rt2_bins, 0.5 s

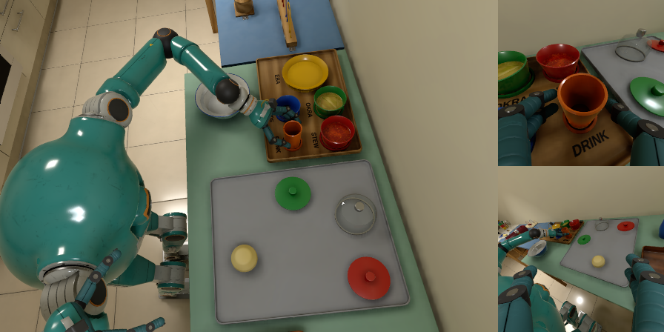R 244 -250 1125, 65 58 -50, 49 -82 -30, 126, tips 0 -75 146, 12 74 147, -12 74 147. L 592 222 864, 75 -34 -57, -41 -91 1, 68, tips 0 44 146, 12 -42 147, -12 -42 147. Base. Camera 516 -348 1761, -6 46 -88, 99 -6 -10

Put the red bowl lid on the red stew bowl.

0 128 128 128 128 128 128 0 128 128 128 128 128 128 128 128 128 113 135 145 128 128 128 111 128 128 128 128 128 128 128 128 128 128 128 128
